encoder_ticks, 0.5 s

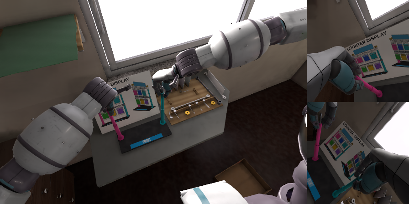R joints 141 21 -110 112 72 -52 65, 650 153 291, 0 -2 -100, 80 60 -1, 13, tips 22 42 154, 30 75 155, 6 77 155. L joints 108 84 -74 129 59 -84 73, 610 426 290, 0 -1 -100, -89 -45 1, 18, tips 22 -38 153, 30 -78 154, 5 -75 154. Torso joints 429. Base. Camera 132 279 865, 63 -9 -77, -21 -98 -5
3655,2282,800,3327,2862,1452,2789,13,22,42,154,30,75,155,6,77,155,3279,2998,1211,3514,2716,1094,2874,18,22,-38,153,30,-78,154,5,-75,154,429,0,0,2048

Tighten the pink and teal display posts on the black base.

3558,2336,885,3243,3165,1543,2109,0,22,52,151,30,66,153,6,69,154,3287,2876,1213,3478,2698,772,3262,9,22,-39,153,30,-71,154,5,-67,154,428,0,0,2048
